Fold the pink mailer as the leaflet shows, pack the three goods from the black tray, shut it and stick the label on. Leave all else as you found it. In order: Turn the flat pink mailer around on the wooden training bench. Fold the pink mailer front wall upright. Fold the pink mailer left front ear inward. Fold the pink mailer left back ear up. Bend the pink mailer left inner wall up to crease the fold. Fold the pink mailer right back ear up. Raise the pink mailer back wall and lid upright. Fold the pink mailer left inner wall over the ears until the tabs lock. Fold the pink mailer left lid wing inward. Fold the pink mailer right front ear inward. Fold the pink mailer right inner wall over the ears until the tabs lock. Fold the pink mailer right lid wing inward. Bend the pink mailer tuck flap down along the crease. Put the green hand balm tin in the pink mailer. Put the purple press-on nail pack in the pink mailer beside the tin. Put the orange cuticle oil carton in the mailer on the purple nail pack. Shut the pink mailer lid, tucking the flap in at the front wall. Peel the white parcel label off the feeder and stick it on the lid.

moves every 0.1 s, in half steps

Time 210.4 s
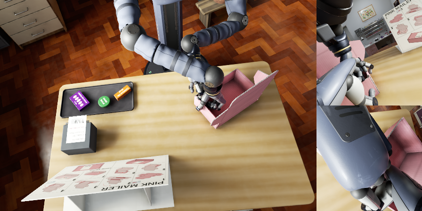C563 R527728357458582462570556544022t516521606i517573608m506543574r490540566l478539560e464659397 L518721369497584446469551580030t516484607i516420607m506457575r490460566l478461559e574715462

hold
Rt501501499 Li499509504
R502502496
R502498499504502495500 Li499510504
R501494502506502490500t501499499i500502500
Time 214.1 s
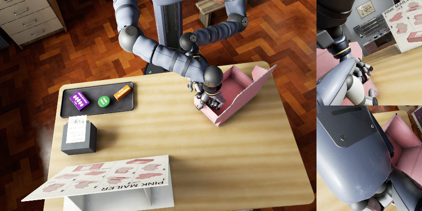C563 R527727358459583463572555543016t517525606i517568607m506544567r490541560l478540554e462659397 L517719369497587450468546582029t516484607i516423607m507457575r490460566l478461559e573713460

Rt500501500i500499500m500500499r500500499l500501499 L502504503
R500504500t500501500i500500499m500501497 L503510505
R500504504500494500500t500499499i500502499 L502514503
R501504506500490500500t500498500r500501498l500500499 L503518501
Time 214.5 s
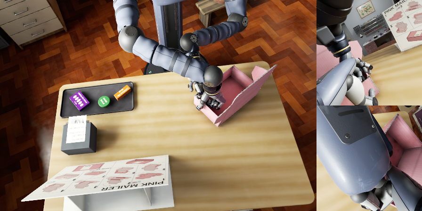C563 R527727358460583462571555545018t517524606i517569606m506545565r490542559l478541553e462659397 L518720370497586450468547582029t516484607i516423607m507457575r490460566l478461559e574714461

R501504509500490500500 L504524500
R502504508500492500500 L507532500
R502502503500494500500t500501499 L510534501i499501502
Ri500500501 L512534500i499503503
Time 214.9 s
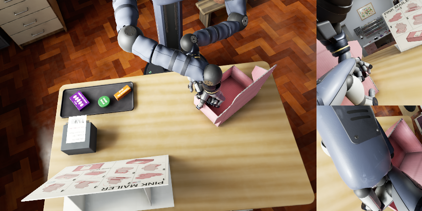C563 R527728359462583460568555549020t516522607i517570606m506545565r490543557l478541553e462659397 L518721370497585448468549581031t516484607i517419605m507457575r490460566l478461559e574715462

Rt501502498 L513534499i499504504
Ri500499501 L516534500i499505505
L516534500i498506505
Rt502502498i500499500 L516534500i498507505
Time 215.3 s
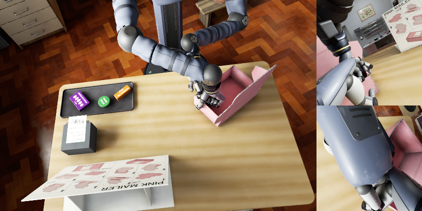C563 R526728359462583460568555549020t516522606i517570607m506545565r490543557l478541553e462659397 L518721371497585447469550581031t516484607i518419606m507457575r490460566l478461559e575715463

hold
Rt502503498 Li497508504
Li497508504
Ri500499499 Li497509504
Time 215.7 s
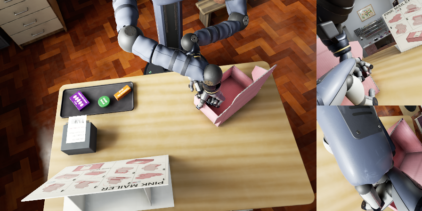C563 R526728359462583460568555549020t516522606i517570607m506545565r490543557l478541553e462659397 L518721371497585447469550581030t516484607i517420607m507457575r490460566l478461559e575715463

R503502501t502503497
hold
Li498509503
Li498508502
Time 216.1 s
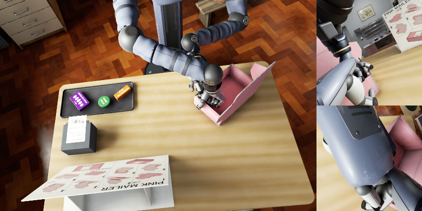C563 R527728359461583460568556549019t516523605i517569606m506545565r490543557l478541553e462659397 L519721371497585447469550581029t516484607i516422608m507457575r490460566l478461559e575715463

Rt502503498i500501500 Li498508502
hold
R502500499t502501500i500499502m500499509r500498509l501498507
R499502498496492498500t501503500i500498501r500498508 Li498507501
R495504496494486497500t501508498i501493498m500500505r500499504l501499503 L510534497
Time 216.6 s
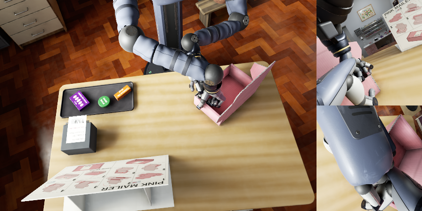C563 R527728359462582458566556549018t517523606i517569607m506543571r490541564l479539558e462659397 L519721371498585447469550581029t516484607i516423608m507457575r490460566l478461559e575715463

R494506494495488496500t501514496i502489495m500500497r500500497l501501498 L509532495
R493508492t502516495i502488495m500500497r500500497
R491510492t502518494i502488496m500500497r500500497l501501498 L509530495i498507500
R490510490t502517493m500500497r500500497l500500498
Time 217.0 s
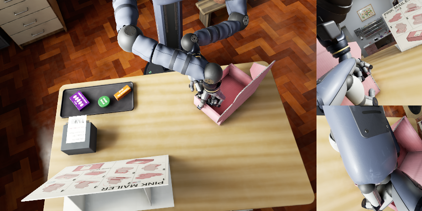C563 R527728359464581454564557551013t517526606i518564604m506543569r490541561l479540556e461659397 L518721371498585447470550581029t516484607i516423609m507457575r490460566l478461559e575715463

R487512489t502520492i502488496l500500498 L509530495
R487512489m500500497r500501497l500500498 Li498507500
Ri502489497m500500497r500501497l500501498
R487514489t502518491i501491499m500500497l500501498
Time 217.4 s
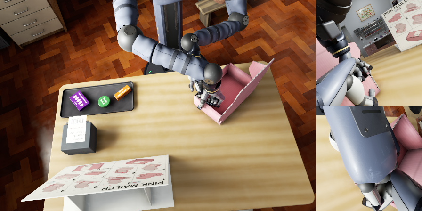C563 R526728358464581454564557551008t517529606i519560602m506544565r490541558l479540553e461659397 L518721371498585447470550581029t516484607i516422608m507457575r490460566l478461559e575715463

Re485500497
Ri501492499m500501498r499501499l500501499
hold
Li498507500
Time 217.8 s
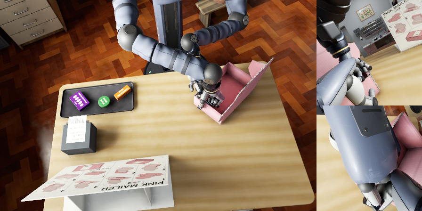C563 R526728358463581454564558551005t517532606i519558603m506544563r490542556l478542551e462658397 L518721371498585447470550582029t516484607i516422607m507457575r490460566l478461559e575714463

hold
Rt503519489i501490498r500501499
Li498506501
hold
L511528496
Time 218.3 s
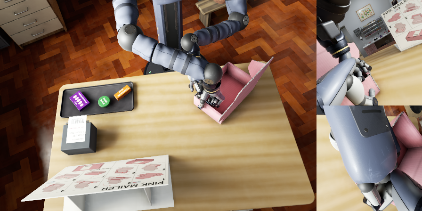C563 R526728358463581454563558551004t517532607i519557604m506545563r490543556l478542551e462658397 L518721371498585448470550582029t516484607i516422607m507457575r490460566l478461559e575714463

R491512492500500496500 L507520496
R494510494499500498500 L501510497
R496508498 L501500497e498498492
R497506499500500500500 L501490497
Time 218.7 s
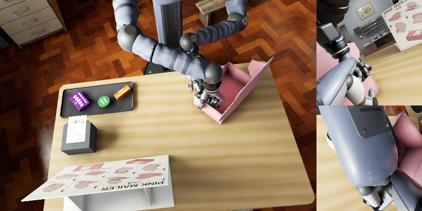C563 R526727358463580454563558551003t517533607i519557604m506545563r490543556l478542551e461658397 L518720371498586449469548582028t516484607i516425608m507457575r490460566l478461559e574714462

R497506499500508500500t503519487i501490498 L503490501
R499506498500514500500 L505492504501500502500i498501499
R499506498499518498500 L505498509i499497499
R499508498497520499500 L504500507i498496499
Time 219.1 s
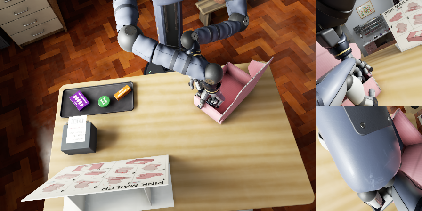C563 R526727359459581458568558546003t516533607i519558604m506545563r490543556l478542551e462658397 L518719372497587450468547583027t516484607i516428608m507457575r490460566l478461559e575714461

R498508497498520501500 L504500507i499495500
R498508497499520503500 L506500506500502500500i499496500
Rt505520486i501491499 L504500502i499497500
R498508497498506501500
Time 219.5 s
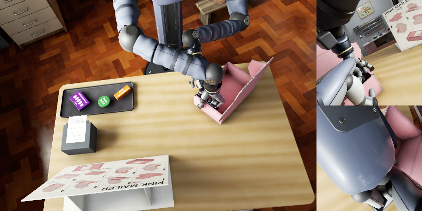C563 R526727359454581463572558538003t515533608i519558604m506545563r490543556l478542551e463659397 L519718373497587450469547583029t516484607i516423608m507457575r490460566l478461559e576714462

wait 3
Rt506520484
hold
Li500499499
hold
hold
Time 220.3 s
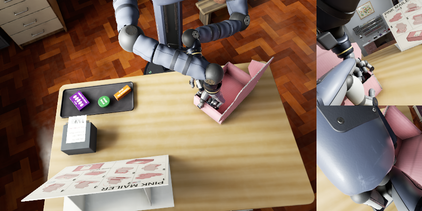C563 R526727359455581463572558537003t515533608i519558604m506545563r490543555l478542551e462659397 L519718373497587450469547583029t516484607i516422607m507457575r490460566l478461559e576714462

R499508498498498501500 L497504495497490499500
R499508498498494501500i501492500 L494506494496482498500
R499508498498492501500 L490506494496480498500i499500501
R499508498498492501500 L491506496497478499500
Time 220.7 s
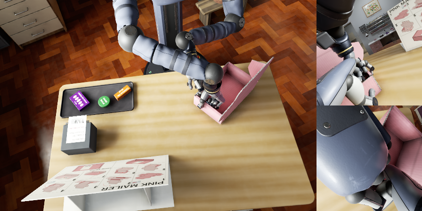C563 R526727359457581460570558541003t516533607i519558604m506545563r490543556l478542551e462659397 L518719372504585448460549577030t516484607i516422607m507457575r490460566l478461559e570715462

R499508498498492501500 L493506495496478500500e463498489
R499508498498494501500 L493506495496480498500i500501500e476490482
L495510496e490488483
L498512497500496500500e504492491
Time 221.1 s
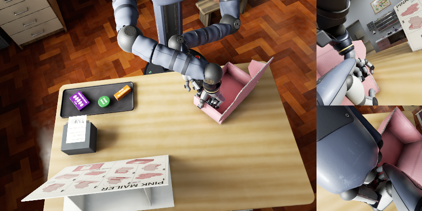C563 R526727358459581458569558544003t516533607i519558604m506545563r490543556l478542551e461659397 L517721372511584447452551571029t516484607i516423608m507457575r490460566l478461559e565714459

L503514498e508496498
Rt505520483i500492501 L503514498500500500500
L503518498
R499508498499500503500 L504522500
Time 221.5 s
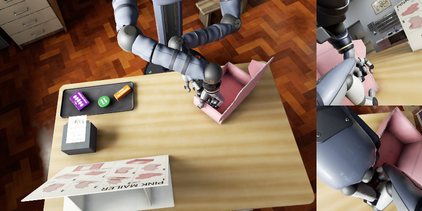C563 R526727358459581458569558544003t516534607i519559605m506545563r490543556l478542551e461659397 L517722372511583445452553570030t516484607i516421606m507457575r490460566l478461559e566713458

L506526499
L508528498i500503502
L510532497
L510534497i499504504
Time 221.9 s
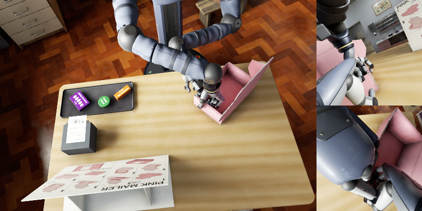C563 R526727359459581458568558545003t516534607i519559605m506545563r490543556l478542551e462659397 L517722372511582444452554569030t516484607i517420605m507457575r490460566l478461559e566714459

L510534497i499505504
L510534497
Li499506505
hold
Li498507505
Li498507505
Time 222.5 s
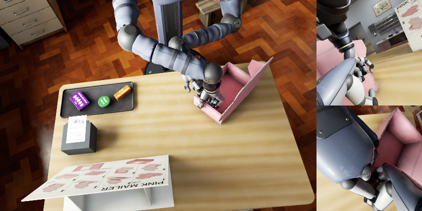C563 R526727359459581458568558545003t516534607i519559605m506545563r490543556l478542551e462659397 L517722372511582443452555569030t516484607i517420606m507457575r490460566l478461559e566714459

Rt505517488i501493500 Li498508505
Rt502506496i500497500
Rt500499500i500501500 Li499508504
Rt500498500i500502500
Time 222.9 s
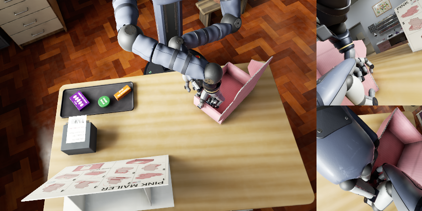C563 R526727359459581458568558545004t516533608i518560605m506545563r490543556l478542551e462659397 L517722372511581443452555569030t516484607i516421608m507457575r490460566l478461559e566714459

Rt501498500 Li499508503
hold
Rt501499499i500499500
L511540496
L511542496
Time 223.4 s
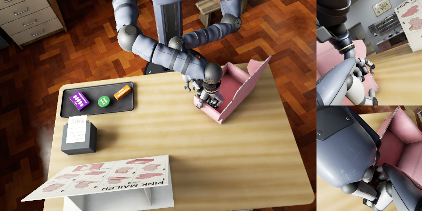C563 R525728359458580458568559544007t516530607i519560605m506545563r490543556l478542551e462659397 L517722372511581443452555569030t516484607i516421608m507457575r490460566l478461559e566714459

Li500508502
Li500509502
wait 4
Rt499500500
R505506493
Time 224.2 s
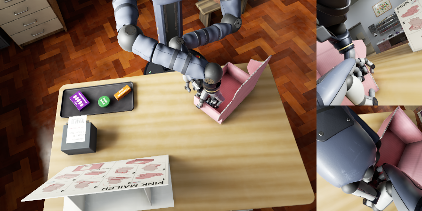C563 R525728359458580458568559544007t516530607i519560605m506545563r490543556l478542551e462659397 L517722372511581443452555569030t516484607i516422607m507457575r490460566l478461559e566714459

R506506490
Rt500501499 Li500509502
R501506495t500501500
hold
hold
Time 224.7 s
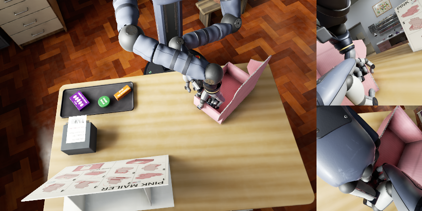C563 R526728358458580458568559544007t516531607i519560605m506545563r490543556l478542551e463659397 L517722372511581443452555569029t516484607i516422607m507457575r490460566l478461559e566714459

L508528498
Rt500495500i499504501m500500501r500499501l500500501 L506516499i499510503
R501504495t501491500i498510501m500499506r500498504l501498503 L503506498
Ri498511502m500498507l500499503 L500498500i499508501
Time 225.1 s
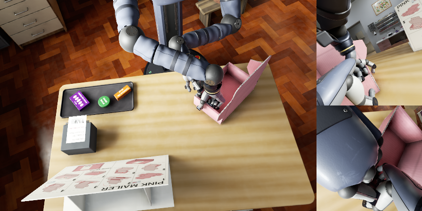C563 R526728358458580458568559544016t516524607i517566606m506544566r490542558l478541553e463659397 L517721372512583445452553570027t516484607i516426610m507457575r490460566l478461559e566714459

Rt501497499i499506501m500498508r500498508l501498505 L498500501
Rm500500506r500500505 Li499504498
Rt500502499m500500503r500500503l500500503 Li499502498
Rm500501503r500500503l500500502 Li499500498
Rl500500502 Li499499498
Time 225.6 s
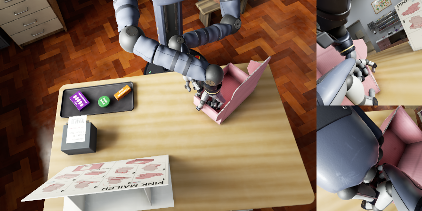C563 R526728358458580458568559544018t517524606i517570607m506543573r490541564l478540558e463659397 L517721372511584446451552570026t516484607i516428609m507457575r490460566l478461559e565713459

Li499498499
Rr500500502 Li498498499
L500500500i499497500
R499500503 Li499497500
R499498505 L499498503
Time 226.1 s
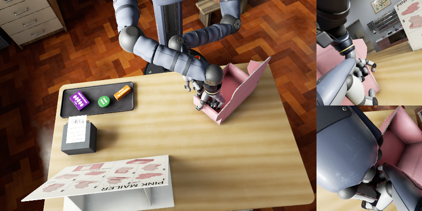C563 R526728358458580458568559544017t517524606i517570607m506543574r490540567l478539559e462659397 L517721372511584447451551571028t516484607i516424608m507457575r490460566l478461559e565714459

R498498504 Li500498500
Rr500500499 Li500499500
hold
hold
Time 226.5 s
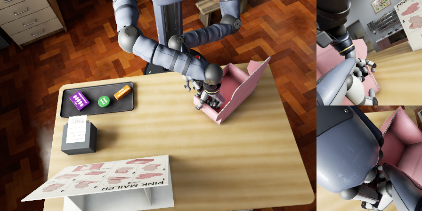C563 R526728358458580458568559544017t517524606i517570607m506543574r490540566l478539559e462659397 L517721372511584447451551571029t516484607i516423608m507457575r490460566l478461559e565714459

R498494501507500492500t500496500i500503500
R495488503513498486500e475496496
R490488503514496485500
R492486502516498484500t500497500i500502500
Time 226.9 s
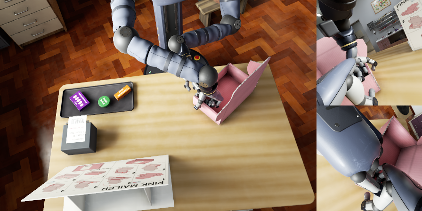C563 R525726359467587465572548550022t517521606i517573607m506543574r490540566l478539559e458659397 L516721372511584447452552571029t516484607i516423608m507457575r490460566l478461559e565714459

R493476500520506483500
R491464501524516481500
R490460503522522478500
R487460505519526477500 L502496503
